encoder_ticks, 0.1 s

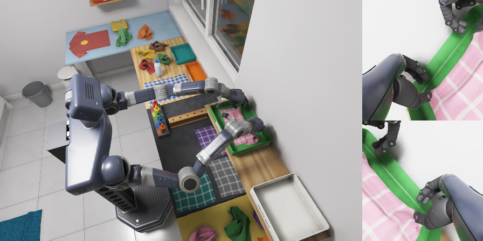R joints 15 81 -44 47 43 -60 0, 774 -144 404, 30 1 -95, 91 31 29, 21, tips 15 29 124, 24 64 126, 7 64 125, -10 40 66, -21 39 59. L joints 1 85 -50 39 41 -58 7, 772 20 406, 30 0 -95, -88 37 -28, 21, tips 15 -29 125, 24 -65 125, 6 -65 125, -10 -40 66, -22 -39 59. Torso joints 661. Base. Camera 294 -591 1338, 12 55 -82, 95 -30 -6
2214,2965,1544,2586,2542,1363,2048,21,15,29,124,24,64,126,7,64,125,-10,40,66,-21,39,59,2060,3017,1476,2496,2518,1393,2133,21,15,-29,125,24,-65,125,6,-65,125,-10,-40,66,-22,-39,59,661,0,0,2048

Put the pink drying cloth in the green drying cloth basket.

2210,2976,1546,2577,2545,1355,2045,21,15,29,124,24,65,126,7,64,125,-10,40,66,-21,39,59,2057,3025,1479,2489,2522,1384,2128,20,15,-29,125,24,-65,125,6,-65,125,-10,-40,66,-21,-39,59,661,0,0,2048
